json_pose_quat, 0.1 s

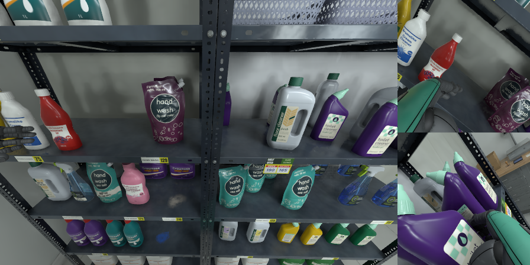R 500 -803 82, 97 0 -25, 0 -100 -1, 78, tips 14 0 125, 21 93 126, 3 94 126, -13 93 121, -27 93 108. L 328 390 153, 56 -79 -26, -82 -58 0, 96, tips 15 17 120, 21 -109 123, 4 -112 123, -13 -112 119, -28 -109 99. Base. Camera 93 0 299, 89 1 -46, 1 -100 0
{"right": {"position": [0.500, -0.803, 0.082], "rotation": [0.003, -0.791, 0.002, -0.612], "gripper": 0.078, "thumb": [0.014, 0.000, 0.125], "index": [0.021, 0.093, 0.126], "middle": [0.003, 0.094, 0.126], "ring": [-0.013, 0.093, 0.121], "little": [-0.027, 0.093, 0.108]}, "left": {"position": [0.328, 0.390, 0.153], "rotation": [0.280, 0.705, -0.365, 0.540], "gripper": 0.096, "thumb": [0.015, 0.017, 0.120], "index": [0.021, -0.109, 0.123], "middle": [0.004, -0.112, 0.123], "ring": [-0.013, -0.112, 0.119], "little": [-0.028, -0.109, 0.099]}, "base": [0.000, 0.000, 0.000]}

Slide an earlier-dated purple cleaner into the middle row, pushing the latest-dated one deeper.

{"right": {"position": [0.511, -0.802, 0.080], "rotation": [0.002, -0.790, 0.003, -0.613], "gripper": 0.063, "thumb": [0.017, 0.029, 0.124], "index": [0.021, 0.078, 0.126], "middle": [0.004, 0.087, 0.125], "ring": [-0.012, 0.086, 0.122]}, "left": {"position": [0.328, 0.391, 0.153], "thumb": [0.015, 0.018, 0.119], "index": [0.021, -0.111, 0.121], "ring": [-0.013, -0.111, 0.119]}}
